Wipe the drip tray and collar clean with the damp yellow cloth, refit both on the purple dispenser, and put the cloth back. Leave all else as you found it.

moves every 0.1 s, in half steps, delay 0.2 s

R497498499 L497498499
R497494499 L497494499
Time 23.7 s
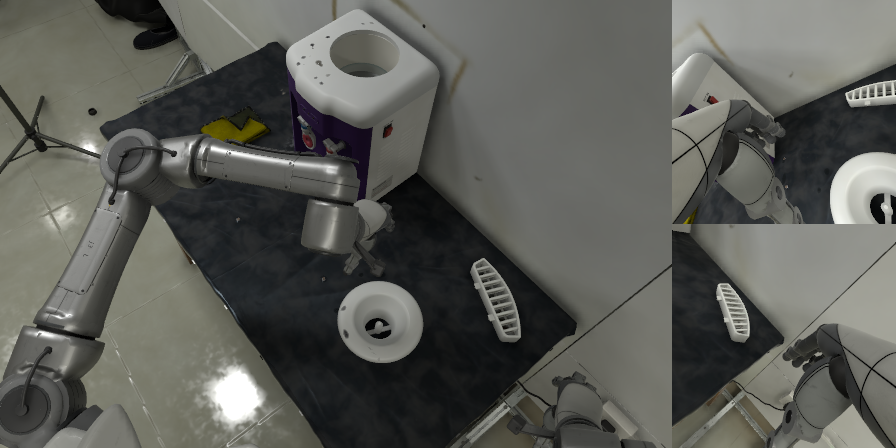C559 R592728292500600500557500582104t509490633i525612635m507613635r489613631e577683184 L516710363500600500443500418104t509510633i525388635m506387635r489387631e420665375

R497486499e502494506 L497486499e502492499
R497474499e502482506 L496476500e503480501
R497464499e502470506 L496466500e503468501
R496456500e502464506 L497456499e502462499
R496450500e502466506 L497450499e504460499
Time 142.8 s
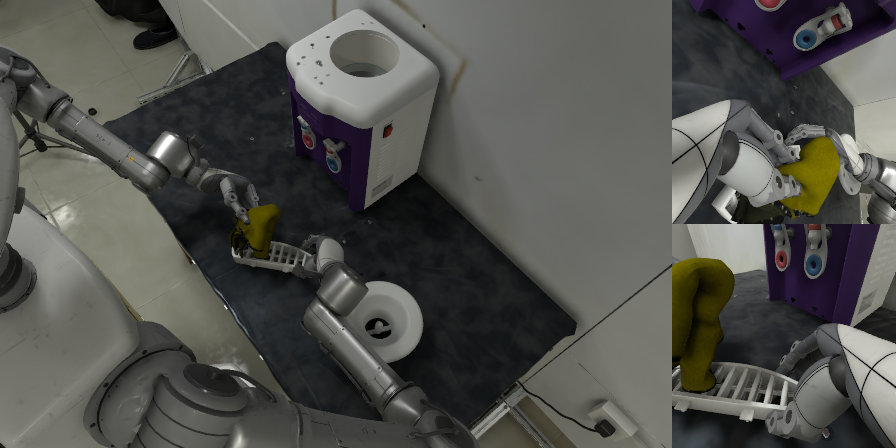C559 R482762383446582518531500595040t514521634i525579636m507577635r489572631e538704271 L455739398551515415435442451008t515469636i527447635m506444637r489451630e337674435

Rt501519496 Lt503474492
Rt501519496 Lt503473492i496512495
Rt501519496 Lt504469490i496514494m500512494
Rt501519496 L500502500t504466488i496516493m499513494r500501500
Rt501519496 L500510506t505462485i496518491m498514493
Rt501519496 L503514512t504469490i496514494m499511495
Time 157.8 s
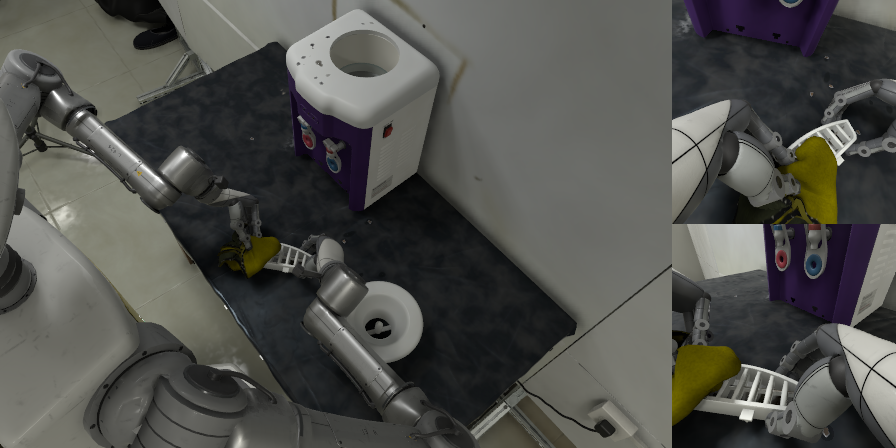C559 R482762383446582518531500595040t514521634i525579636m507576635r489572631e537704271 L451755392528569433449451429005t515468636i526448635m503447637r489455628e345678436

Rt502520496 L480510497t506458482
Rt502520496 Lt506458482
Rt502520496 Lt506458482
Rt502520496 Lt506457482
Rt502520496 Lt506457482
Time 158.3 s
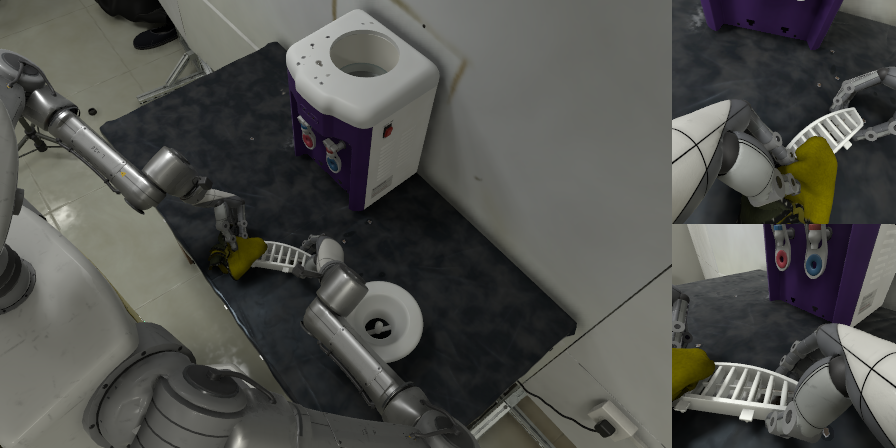C559 R482762383446582518531500595040t514521634i525579636m507576635r489572631e538704271 L446755392527569433449451429005t515468636i526448635m503447636r489455628e340677435

Rt502520496 Lt506457481
Rt502520496 Lt506457481
Rt502520496 Lt506457481
Rt502520496 Lt506457481
Rt502520496 L497490499500500500500t506457481
Rt502520496 L491474499t506457481
Rt502520496 L472464494t506458482
Rt502520496 L442460484t506458482
Rt502520496 L422466473498498501500t505461484i494518491m503513493
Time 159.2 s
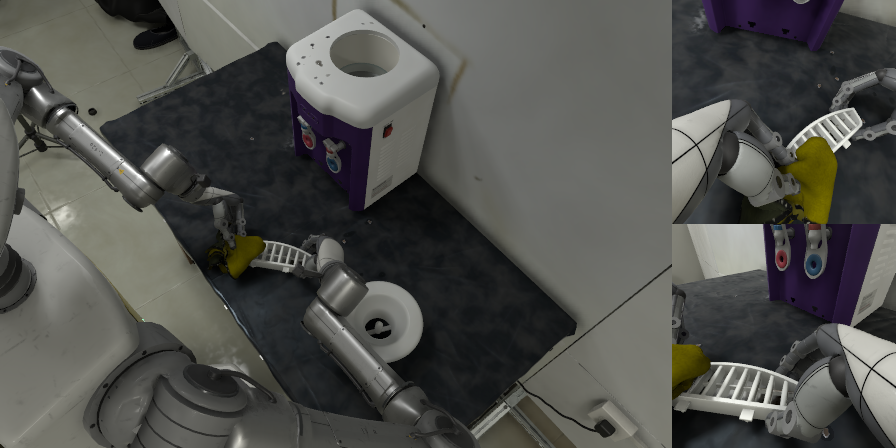C559 R482762383446582518531500595040t514521634i525579636m507576635r489572631e538704271 L444751392527569433449451429005t515468636i526448635m503446637r489453629e337674436

Rt502520496 L416476469t506458482i493520490m503514493
Rt502520496 L424484472t506458481m502514492e445458481
Rt502520496 L444490477t506458481i493520490e478444500
Rt502520496 L466494486t506458481e507446512
Rt502520496 L484496493t506458481e511466511
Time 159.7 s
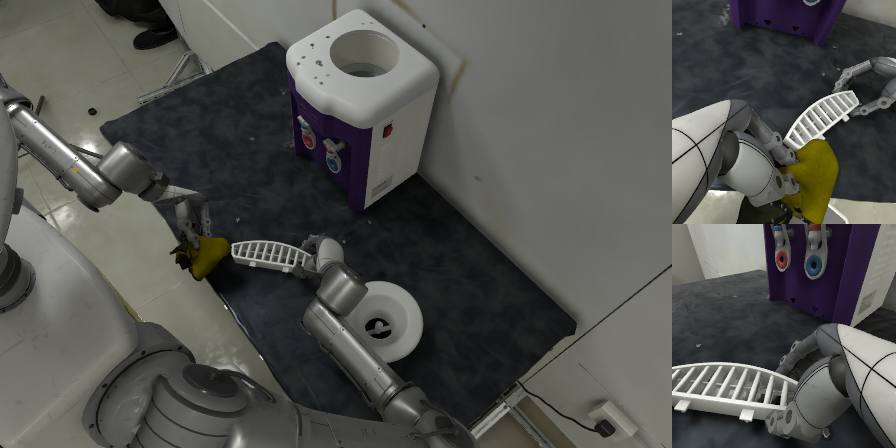C559 R482762383446582518531500595040t514521634i525579636m507576635r489572631e538704271 L424744385528569433450450429005t515467636i526448635m507445637r489453629e321663431

Rt502520496 L497498497498502501500t506458481e507488506
Rt502520496 Lt506458481
Rt502520496 Lt506458481
Rt502520496 Lt506458481
Rt502520496 Lt506458481
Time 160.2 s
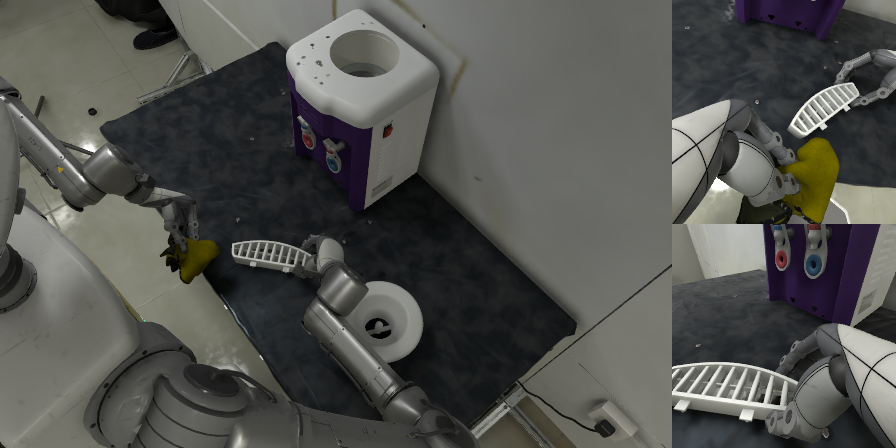C559 R482762383446582518531500595040t514521634i525579636m507576635r489572631e538704271 L421744384527568432450450429005t515468636i526448635m509445637r489453630e322659432

Rt502520496 Lt506458481
Rt502520496 Lt506458481
Rt502520496 Lt506458481
Rt502520496 Lt506458481
Rt502520496 Lt506458481
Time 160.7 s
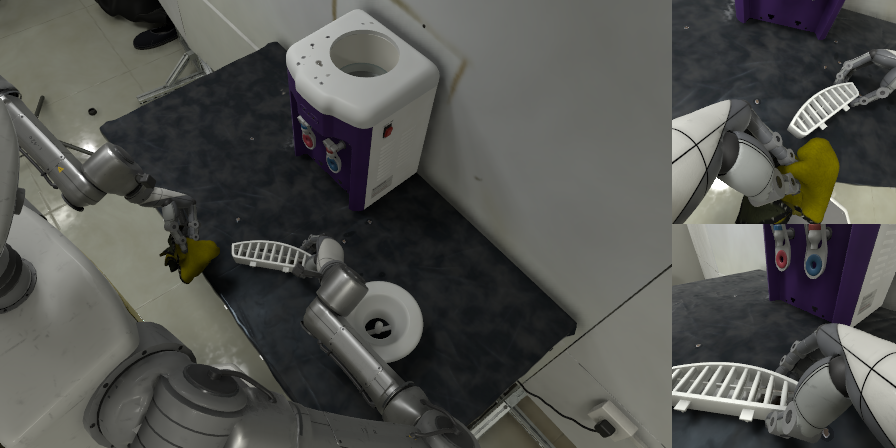C559 R482762383446582518531500595040t514521634i525579636m507576635r489572631e538704271 L421744384527568432450449429005t515468636i526448635m509445637r489453630e322659432

Rt502520496 Lt506458481
Rt502520496 Lt506458481
Rt502520496 Lt506458481
Rt502520496 Lt506458481
Rt502520496 Lt506458481
Rt502520496 Lt506458481
Rt502520496 Lt506458481
Rt502520496 Lt506458481
Rt502520496 Lt506458481
Rt502520496 Lt506458481
Rt502520496 Lt506458481
Rt502520496 Lt506458481
Rt502520496 Lt506458481
Rt502520496 Lt506458481
Rt502520496 Lt506458481
Rt502520496 Lt506458481
Rt502520496 Lt506458481
Rt502520496 Lt506458481
Rt502520496 Lt506458481
Rt502520496 L512498502t506458481
Rt502520496 L534500510t506458481
Rt502520496 L559500519499502498500t506458481
Rt502520496 L579500526t506458481
Rt502520496 L579504524t506458481e577508530
Rt502520496 L563510518t506458481
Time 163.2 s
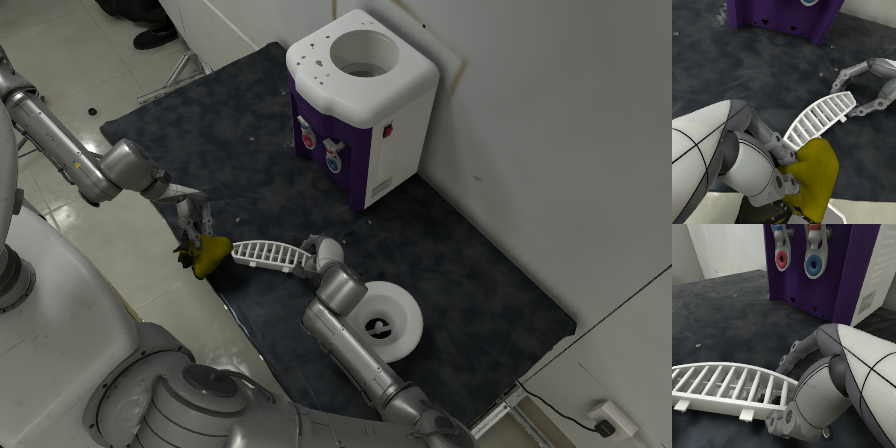C559 R482762383446582518531500595040t514521634i525579636m507576635r489572631e538704271 L433744389527567431449449430005t515468636i526448635m509445637r489453630e333661437

Rt502520496 L544520508t506458481
Rt502520496 L529528501t506458481
Rt502520496 L518532497t506458481
Rt502520496 L514534497t506458481
Rt502520496 L510526498t506458481
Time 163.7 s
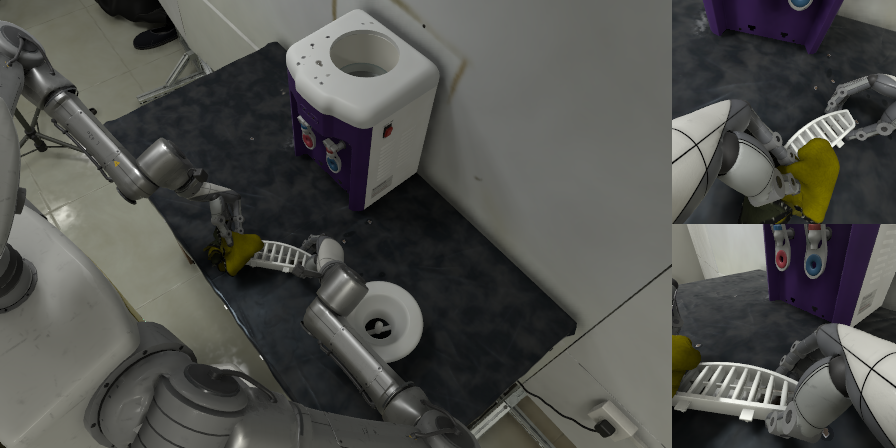C559 R482762383446582518531500595040t514521634i525579636m507576635r489572631e538704271 L445751391527567431449449430005t515468636i526448635m509445637r489453630e345667440

Rt502520496 Lt506458481
Rt502520496 L499502498t506458481
Rt502520496 Lt506458481
Rt502520496 Lt506458481
Rt502520496 Lt506458481
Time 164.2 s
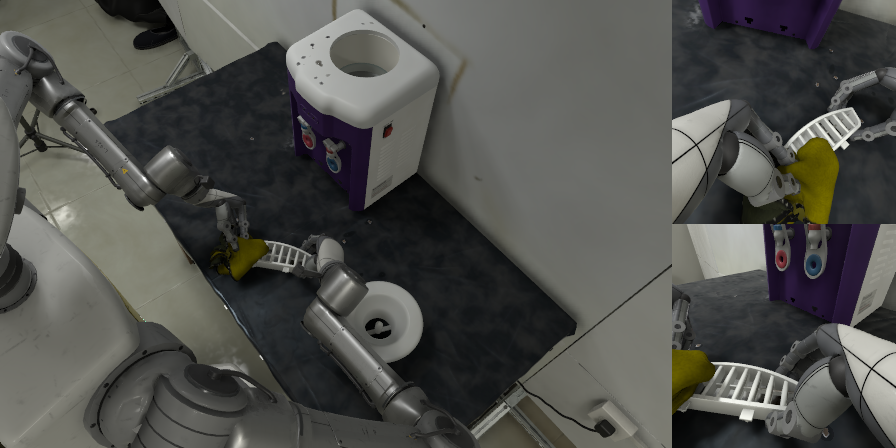C559 R482762383446582518531500595040t514521634i525579636m507576635r489572631e538704271 L446754391527568432450449430005t515468636i526448635m509445637r489453629e346670439

Rt502520496 Lt506458481
Rt502520496 Lt506458481
Rt502520496 Lt506458481
Rt502520496 Lt506458481
Rt502520496 Lt506458481
Rt502520496 Lt506458481
Rt502520496 Lt506458481
Rt502520496 Lt506458481
Rt502520496 Lt506458481
Rt502520496 Lt506458481
Rt502520496 L499502498t506458481
Rt502520496 L501504497t506458481
Rt502520496 L507504495502502499500t506458481
Rt502520496 L511504496t506458481
Rt502520496 L514504497502500499500t506458481
Rt502520496 L514504497t506458481
Rt502520496 L514504497t506458481
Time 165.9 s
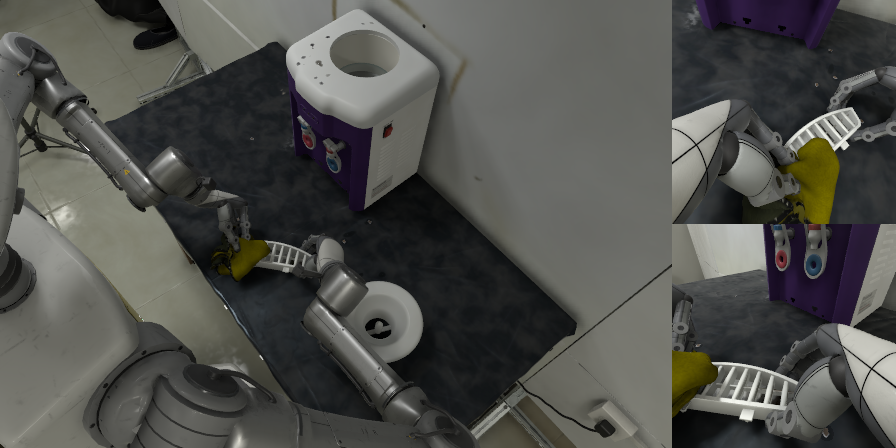C559 R482762383446582518531500595040t514521634i525579636m507576635r489572631e538704271 L448755391527568432449450430005t515468636i526448635m509445637r489455628e348671440

Rt502520496 L514504497t506458481
Rt502520496 L514506497t506458481
Rt502520496 L512506497t506458481
Rt502520496 L512506497t506458481
Rt502520496 L514506497t506458481
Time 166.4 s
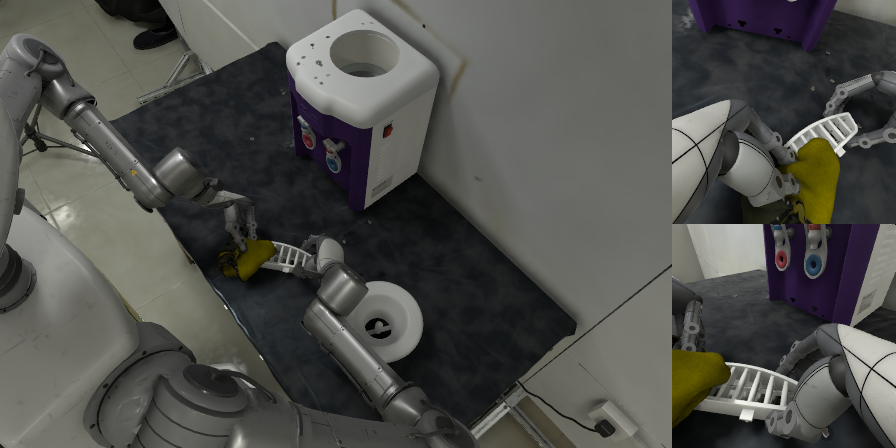C559 R482762383446582518531500595040t514521634i525579636m507576635r489572631e538704271 L452755391527569433450450429005t515468636i526448635m509445637r489456628e351672440

Rt502520496 L514506497t506458481
Rt502520496 L514506497t506458481
Rt502520496 L514506497t506458481
Rt502520496 L514506497t506458481
Rt502520496 L514506497t506458481
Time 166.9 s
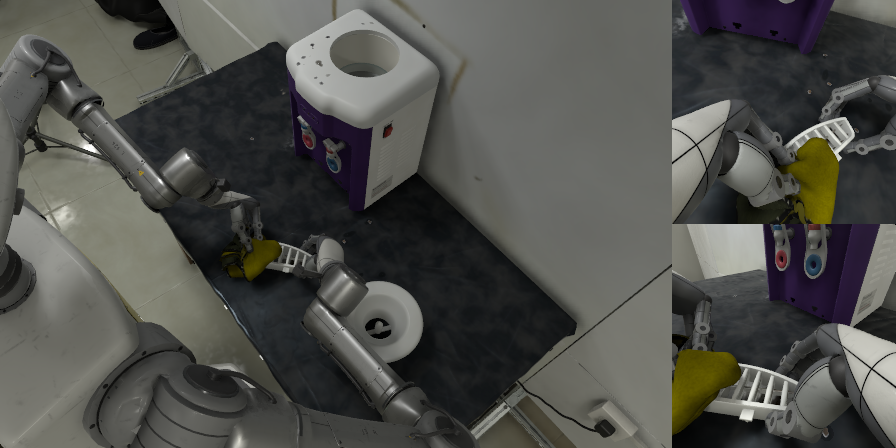C559 R482762383446582518531500595040t514521634i525579636m507576635r489572631e538704271 L455755391527569433450450429005t515468636i526448635m509445637r489456628e355673440

Rt502520496 L514506497t506458481
Rt502520496 L513506495t506458481
Rt502520496 L513506495t506458481
Rt502520496 L514506497t506458481
Rt502520496 L514506497t506458481
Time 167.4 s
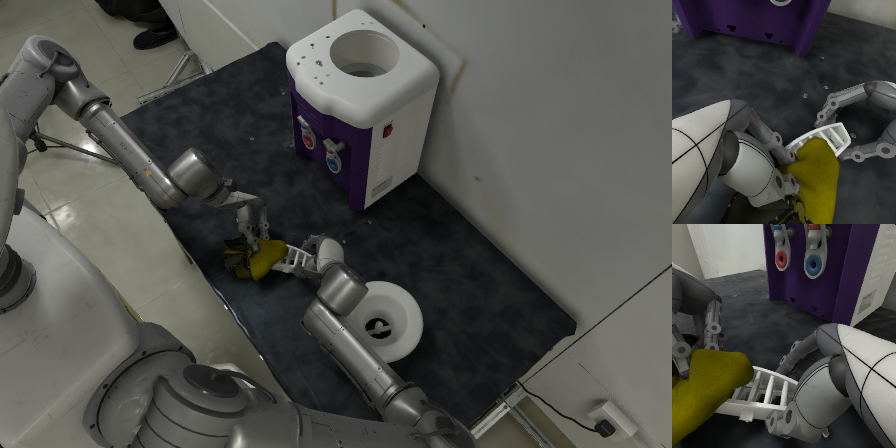C559 R482762383446582518531500595040t514521634i525579636m507576635r489572631e538704271 L459755391527569433450450429005t515468636i526448635m509445637r489456628e358674441

Rt502520496 L514506497t506458481
Rt502520496 L513506495t506458481
Rt502520496 L513506495t506458481
Rt502520496 L517508495t506458481
Rt502520496 L536508492t506458481
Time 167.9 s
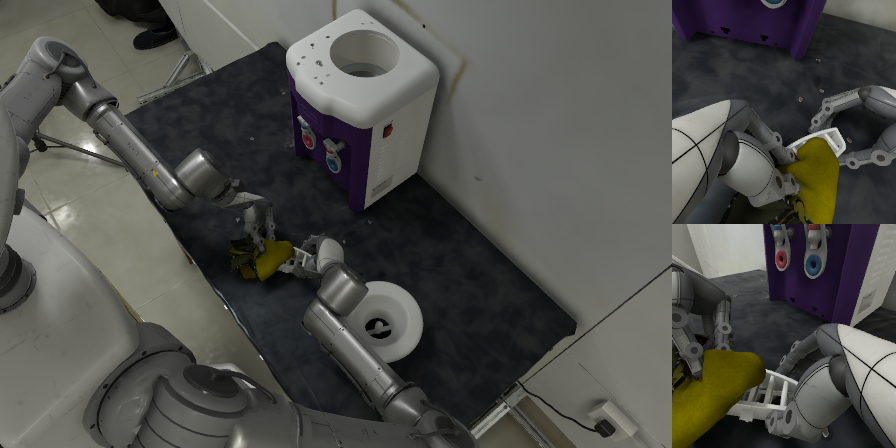C559 R482762383446582518531500595040t514521634i525579636m507576635r489572631e538704271 L462755390527569433450450429005t515468636i526448635m509445637r489456628e362675441

Rt502520496 L538508491t506458481
Rt502520496 L501508497t506458481
Rt502520496 L462508502t506458481
Rt502520496 L441508504t506458481
Rt502520496 L437508504t506458481
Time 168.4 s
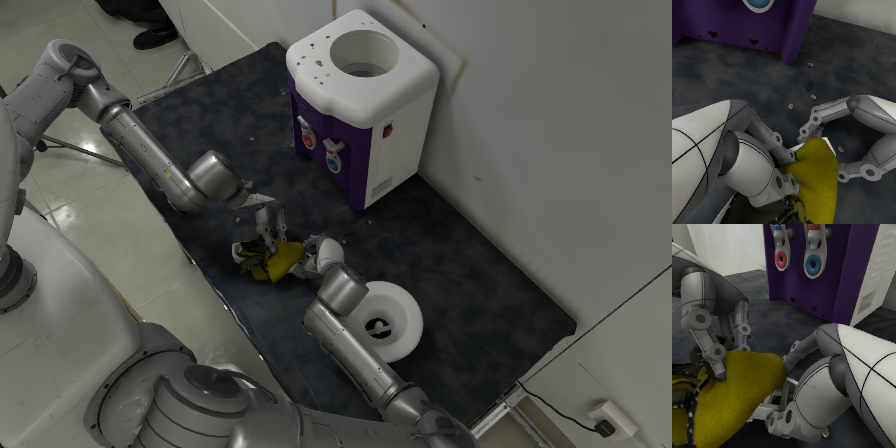C559 R482762383445582518531500595040t514521634i525579636m507576635r489572631e538704271 L466755390527569433449451429005t515468635i526448635m509445637r489456628e363676440

Rt502520496 L438510501t506458481
Rt502520496 L440510500t506458481
Rt502520496 L438510501t506458481
Rt502520496 L452508500t506458481
Rt502520496 L495510498t506458481
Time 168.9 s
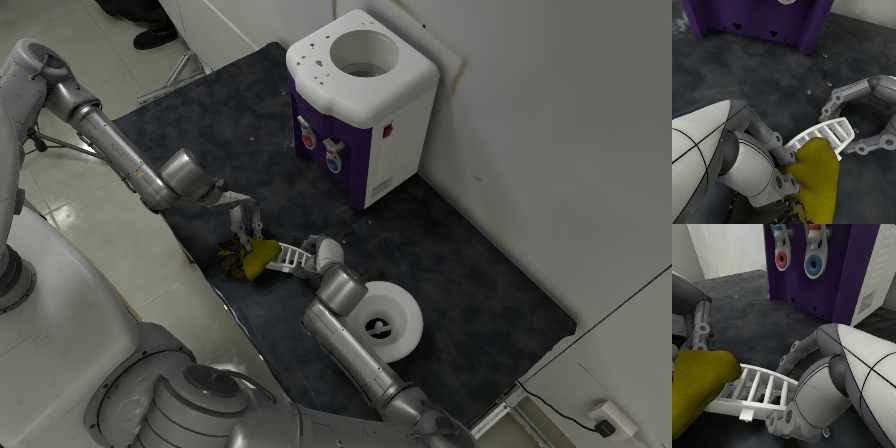C559 R482762383446582518531500595040t514521634i525579636m507576635r489572631e537704271 L451755391527569433449451429005t515468635i526448635m509445637r489456628e347674439

Rt502520496 L535510495t506458481
Rt502520496 L553508494t506457481
Rt502520496 L558508494t506457481
Rt502520496 L558506494t506457481
Rt502520496 L556508490t506457481
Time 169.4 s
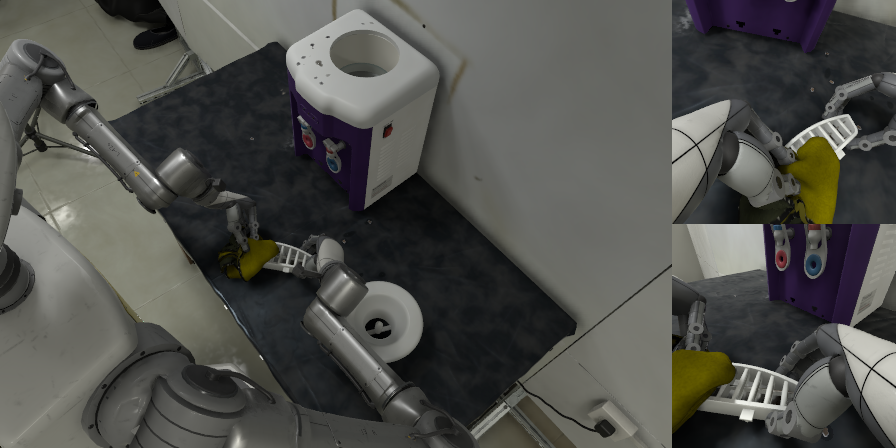C559 R482762383446582518531500595040t514521634i525579636m507576635r489572631e538704271 L455755391527569433449450429005t515468636i526448635m509445637r489457627e355675440

Rt502520496 L556508490t506457481
Rt502520496 L542506492t506457481
Rt502520496 L500508496t506457481
Rt502520496 L461508500t506457481
Rt502520496 L441508504t506458481
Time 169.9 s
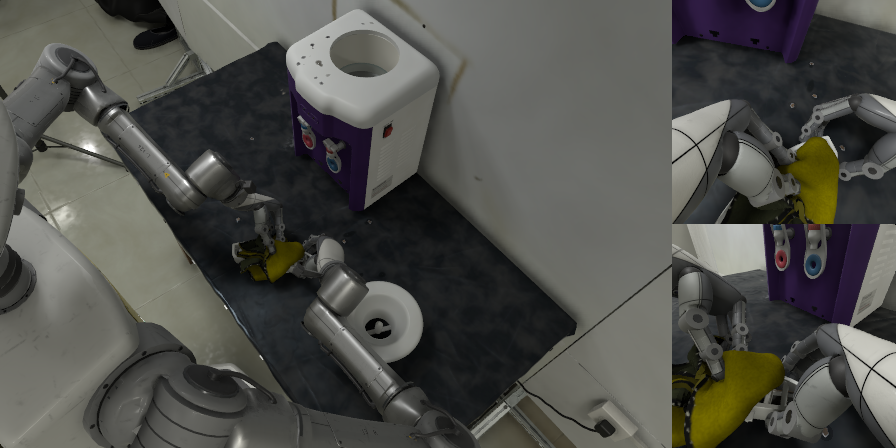C559 R482762383446582518531500595040t514521634i525579636m507576635r489572631e538704271 L468755390527569433449450429005t515468635i526448635m509445637r489457627e364678440

Rt502520496 L437508504t506458481
Rt502520496 L438508501t506458481
Rt502520496 L440510500t506458481
Rt502520496 L440510500t506458481
Rt502520496 L453508502t506458481
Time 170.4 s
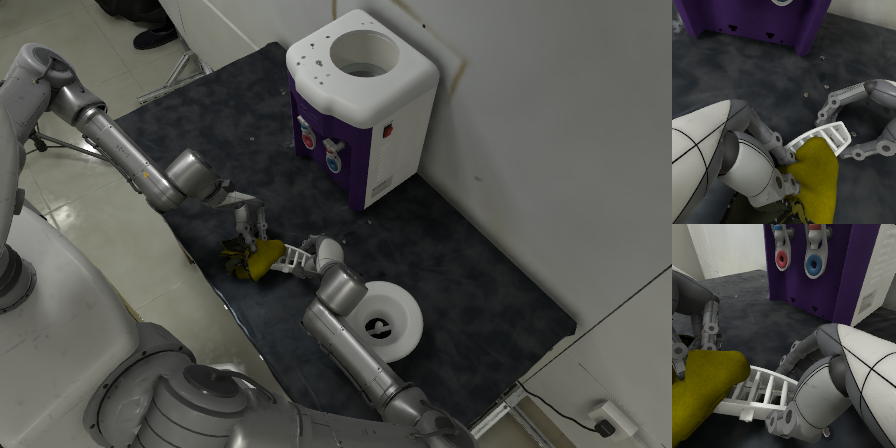C559 R482762383446582518531500595040t514521634i525579636m507576635r489572631e537704271 L454755391527569433449451429005t515468635i526448635m509445637r489457627e349676438

Rt502520496 L495510498t506458481
Rt502520496 L535510495t506458481
Rt502520496 L554508496t506457481
Rt502520496 L558508494t506457481
Rt502520496 L557508492t506457481
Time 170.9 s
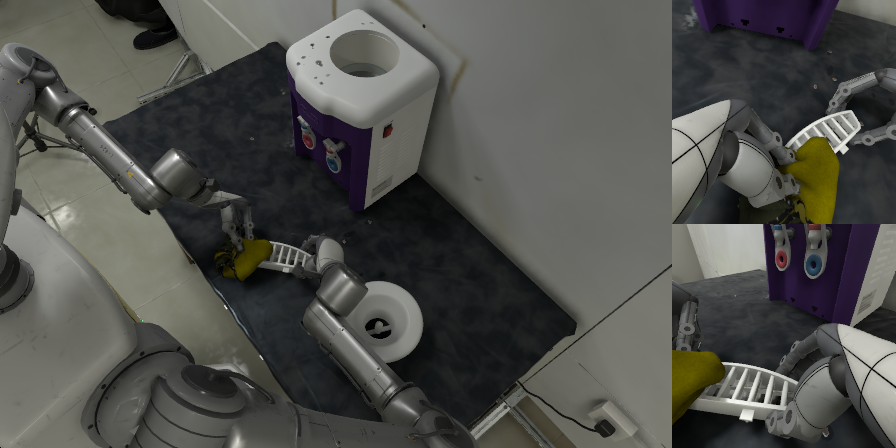C559 R482762383446582518531500595040t514521634i525579636m507576635r489572631e538704271 L452756391527569433449451429005t515468635i526448635m509445637r489457627e351677438

Rt502520496 L556508490t506457481
Rt502520496 L556508490t506457481
Rt502520496 L542508492t506457481
Rt502520496 L500508496t506457481
Rt502520496 L461506500t506457481
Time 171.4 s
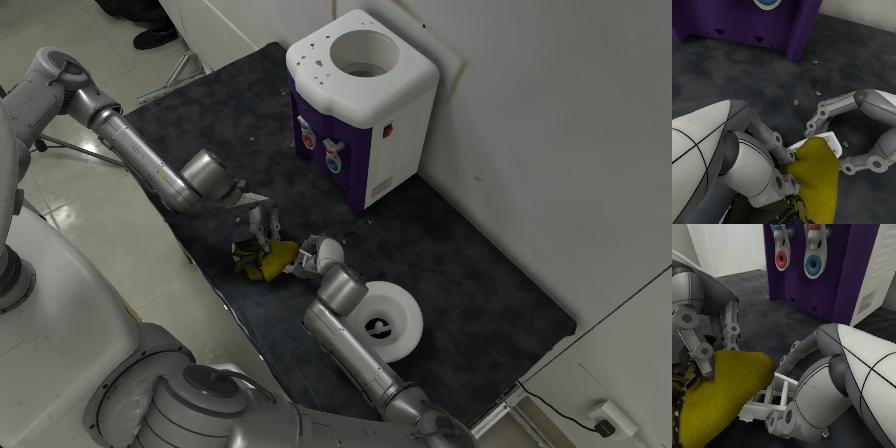C559 R482762383446582518531500595040t514521634i525579636m507576635r489572631e538704271 L467755390527569433449450429005t515468635i526448635m509445637r489457627e364680439

Rt502520496 L441508504t506457481
Rt502520496 L437508504t506457481
Rt502520496 L438508501t506457481
Rt502520496 L440510500t506457481
Rt502520496 L440510500t506458481
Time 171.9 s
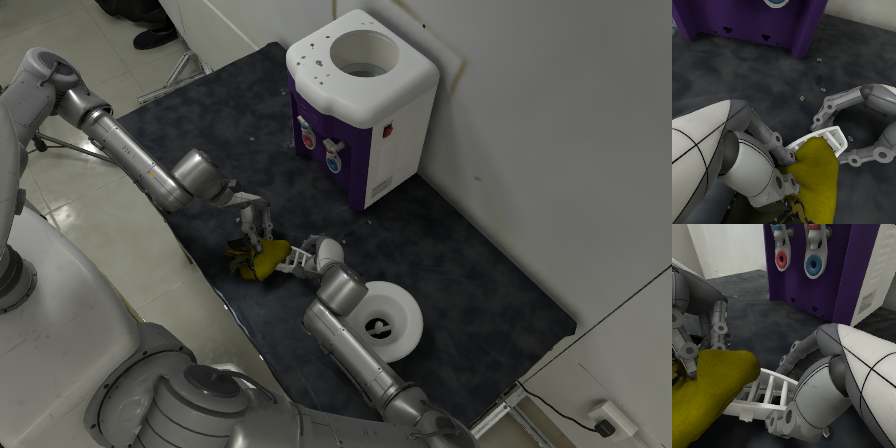C559 R482762383446582518531500595040t514521634i525579636m507576635r489572631e538704271 L457755391527569433449451429005t515468635i526448635m509445637r489457627e351678438

Rt502520496 L446510500t506457481
Rt502520496 L467510498t506457481
Rt502520496 Lt506457481
Rt502520496 Lt506457481
Rt502520496 L495508498t506457481
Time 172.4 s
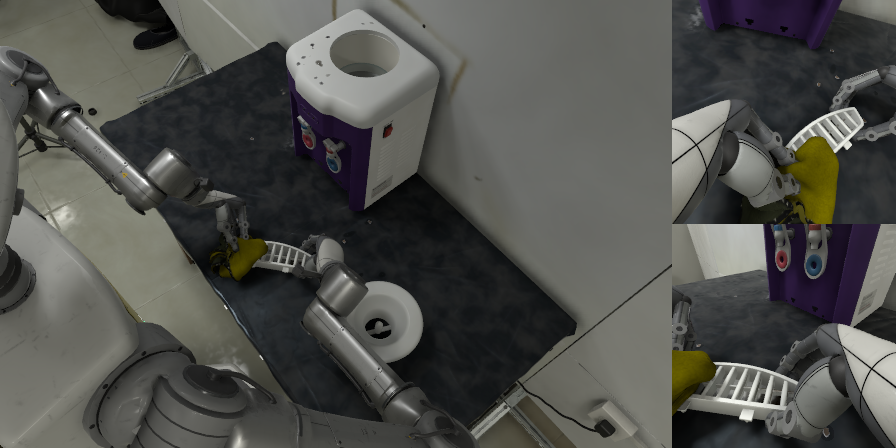C559 R482762383446582518531500595040t514521634i525579636m507576635r489572631e538704271 L446755391527569433449451429005t515468635i526448635m509445637r489457627e342677436

Rt502520496 Lt506457481
Rt502520496 Lt506457481
Rt502520496 Lt506457481
Rt502520496 Lt506457481
Rt502520496 Lt506457481
Rt502520496 Lt506457481
Rt502520496 Lt506457481
Rt502520496 Lt506457481
Rt502520496 Lt506457481
Rt502520496 Lt506457481
Rt502520496 L499496498t506457481
Rt502520496 L494482500t506457481
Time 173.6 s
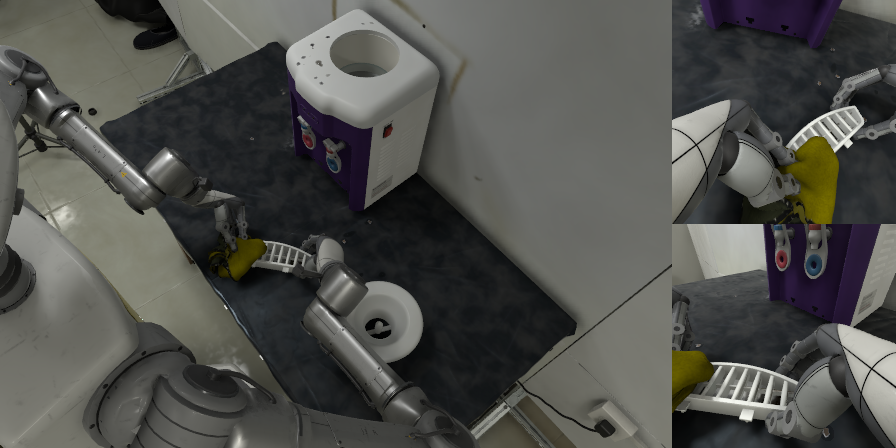C559 R482762383446582518531500595040t514521634i525579636m507576635r489572631e538704271 L445755391527569433449451429005t515468635i526448635m509445637r489456627e341676436

Rt502520496 L485468500t506457481
Rt502520496 L457460489t506458481
Rt502520496 L428462477t506458481
Rt502520496 L415470470497500499500t506458481
Rt502520496 L417478471t506458481e435460477
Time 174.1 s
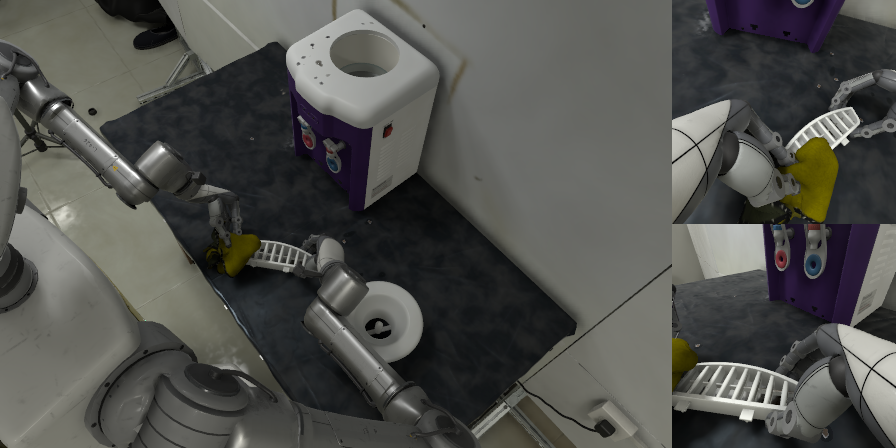C559 R482762383446582518531500595040t514521634i525579636m507576635r489572631e538704271 L439749391527569433450451429005t515468635i526448635m509445637r489453629e332670435

Rt502520496 L433484477t506458481e458452487
Rt502520496 L452490483t506458481e488444503
Rt502520496 L474496489498502501500t506458481e506460509
Rt502520496 L491498495t506458481
Rt502520496 Lt506458481
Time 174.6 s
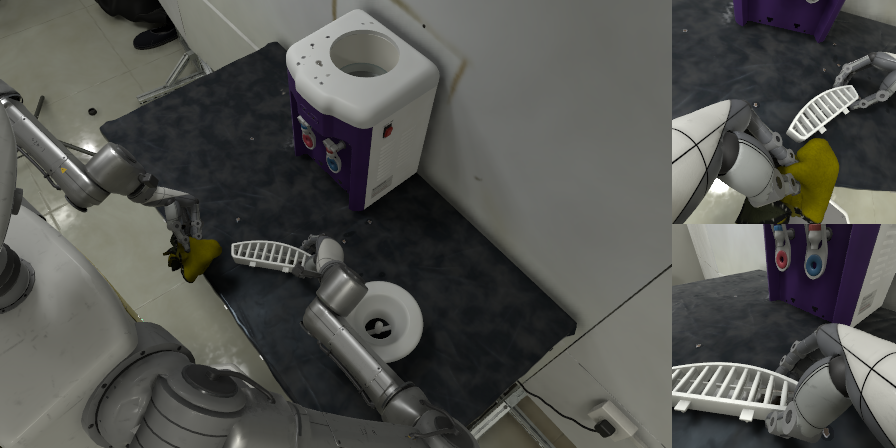C559 R482762383446582518531500595040t514521634i525579636m507576635r489572631e538704271 L421744385528568433450450429005t515468635i526448635m509445637r489453629e322658432

Rt502520496 Lt506458481
Rt502520496 Lt506458481
Rt502520496 Lt506458481
Rt502520496 Lt506458481
Rt502520496 Lt506458481
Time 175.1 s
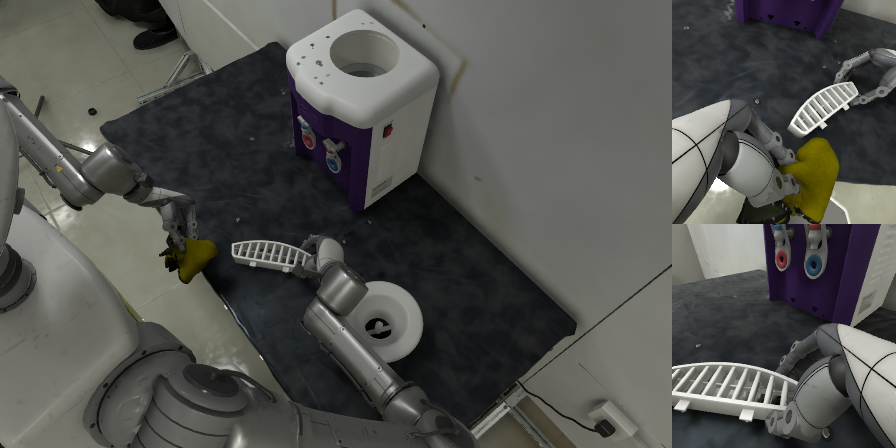C559 R482762383446582518531500595040t514521634i525579636m507576635r489572631e538704271 L421744384527568432450450430005t515468635i526448635m509445637r489453629e322658432

Rt502520496 Lt506458481
Rt502520496 Lt506458481
Rt502520496 Lt506458481
Rt502520496 Lt506458481
Rt502520496 Lt506458481
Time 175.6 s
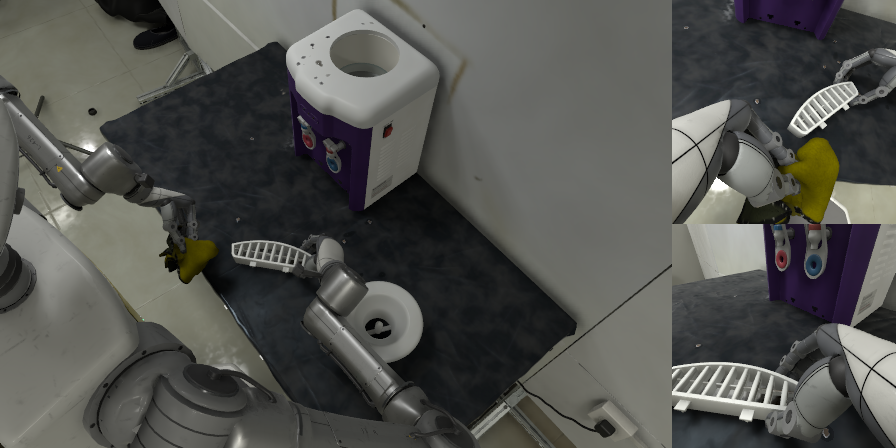C559 R482762383446582518531500595040t514521634i525579636m507576635r489572631e538704271 L421744384527568432450450430005t515468635i526448635m509445637r489453629e322658432

Rt502520496 Lt506458481
Rt502520496 Lt506458481
Rt502520496 Lt506458481
Rt502520496 Lt506458481
Rt502520496 L502498499t506458481
Rt502520496 L522500502t506458481
Rt502520496 L545500506t506458481
Rt502520496 L572500508t506458481
Rt502520496 L591500511t506458481
Rt502520496 L598502513t506458481e600514533
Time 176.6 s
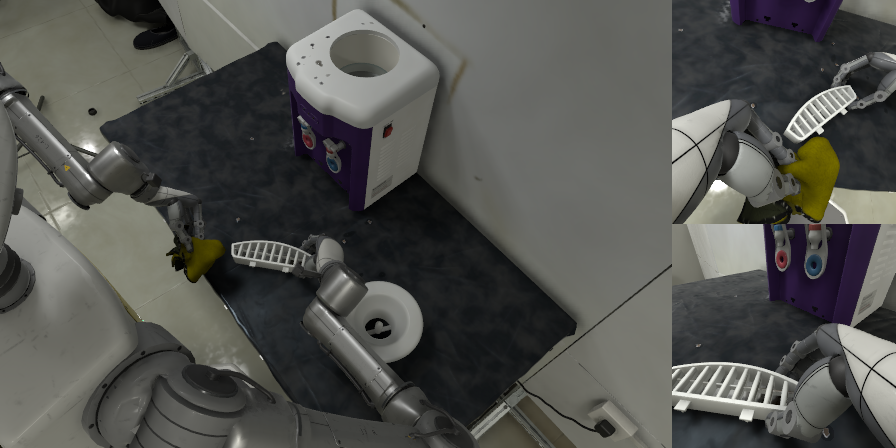C559 R482762383446582518531500595040t514521634i525579636m507576635r489572631e538704271 L427744386527568432450449430005t515468635i526448635m509445637r489453629e331661436

Rt502520496 L592502510t506458481
Rt502520496 L571506506t506458481
Rt502520496 L551514503t506458481
Rt502520496 L532524500t506458481
Rt502520496 L521532498t506458481
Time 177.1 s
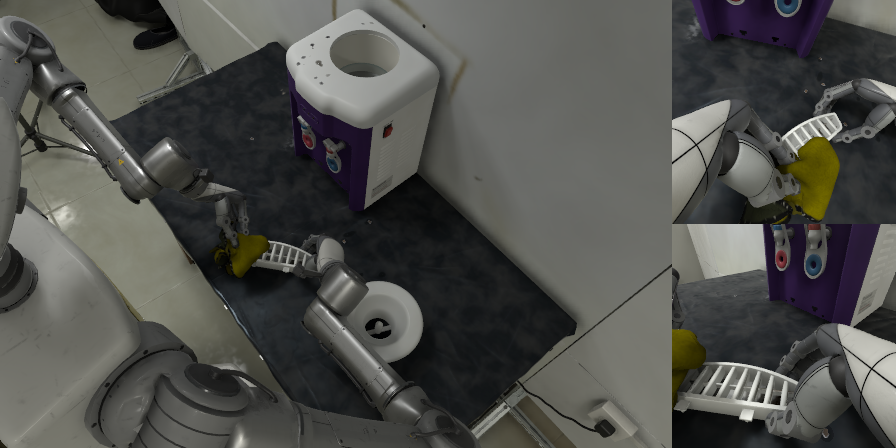C559 R482762383446582518531500595040t514521634i525579636m507576635r489572631e538704271 L452747389527568431450449430005t515468635i526448635m509445637r489453629e352665442

Rt502520496 L516534496t506458481
Rt502520496 L512530497t506458481
Rt502520496 L507518497t506458481
Rt502520496 L501506497t506458481
Rt502520496 Lt506458481
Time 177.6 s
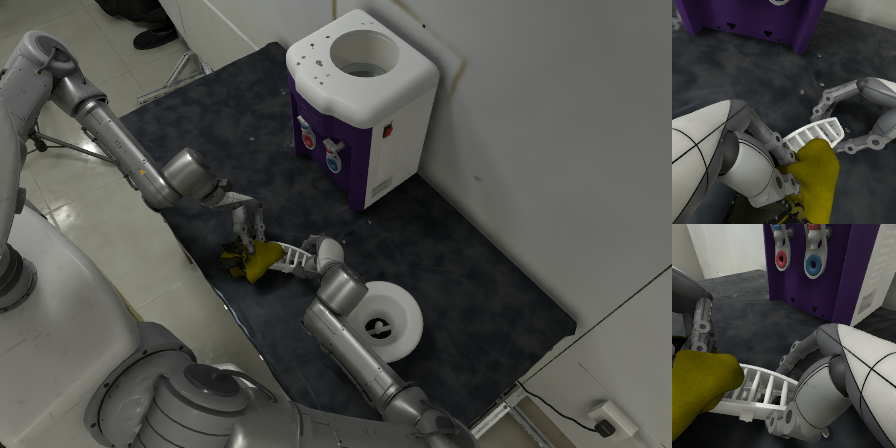C559 R482762383446582518531500595040t514521634i525579636m507576635r489572631e538704271 L457755389527568432450449430005t515468635i526448635m509445637r489454629e357673441

Rt502520496 Lt506458481
Rt502520496 Lt506458481
Rt502520496 L499502498t506458481
Rt502520496 L500506500t506458481
Rt502520496 L502506510t506458481
Rt502520496 L504506522502500499500t506457481
Rt502520496 L506506532t506457481
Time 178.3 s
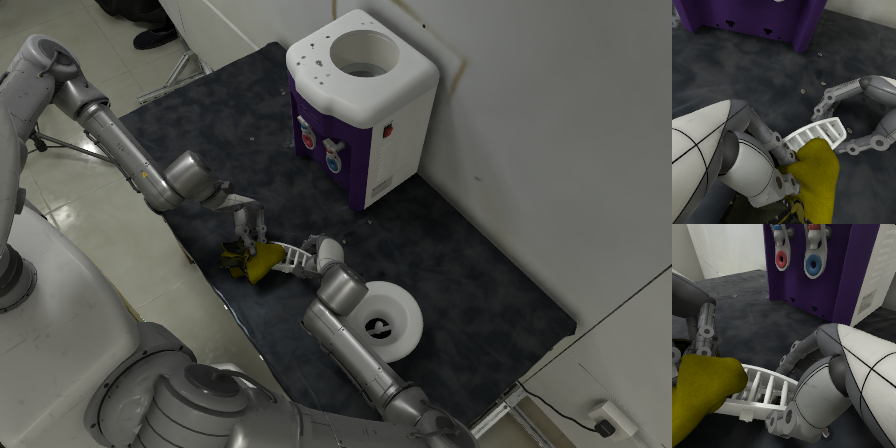C559 R482762383446582518531500595040t514521634i525579636m507576635r489572631e538704271 L457755389527568432450449430005t515468635i526448635m509445637r489456628e357673441

Rt502520496i499488498 L506508532t506457481
Rt502520496 L500508506t506457481
Rt502519496 L494508479t506457481
Rt502520496 L491510462t506457481
Rt502520496 L490510454t506457481
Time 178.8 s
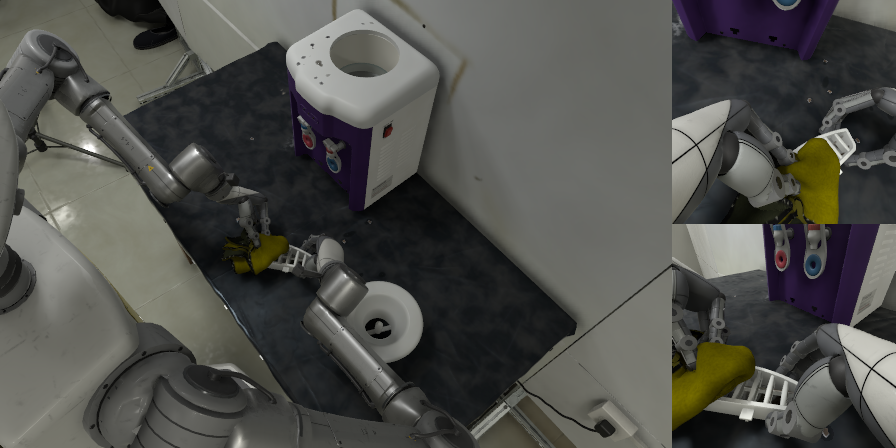C559 R482762383446582518531500595040t514521634i525579636m507576635r489572631e537704271 L458755393527569432450450429005t515468635i526448635m509445637r489456627e357672441

Rt502520496 L490510452t506457481
Rt502520496 L490510459t506457481
Rt502520496 L496510484t506457481
Rt502520496 L501510513t506457481
Rt502520496 L504510531t506457481
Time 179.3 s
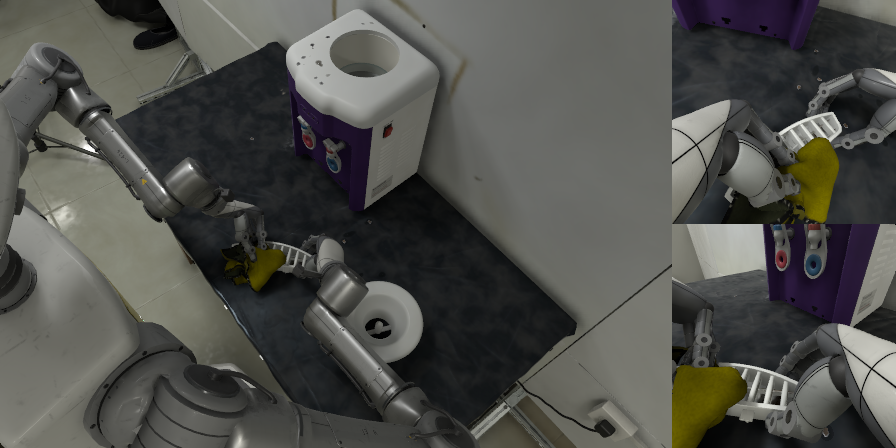C559 R482762383446582518531500595040t514521634i525579636m507576635r489572631e538704271 L457756384527569433450451429005t515468635i526448635m509445637r489456627e357678439

Rt502520496 L507510538t506457481
Rt502520496 L506508543t506457481
Rt502520496 L506510541t506457481
Rt502519496 L500512515t506457481
Rt502519496r500498500 L495510483t506457481
